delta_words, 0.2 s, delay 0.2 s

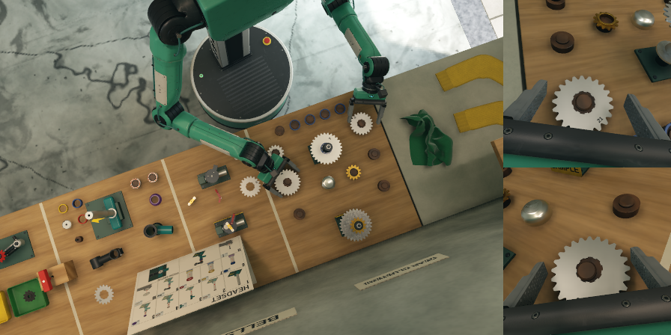R 139 1429 67, 66 60 -45, -56 0 -83, 110. L 433 1407 306, -4 61 -79, -100 0 5, 102. Base. Camera 1457, 0 100 9, 100 0 0

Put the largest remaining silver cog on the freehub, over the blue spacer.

R down 1 close 40 L right 0 B500500500
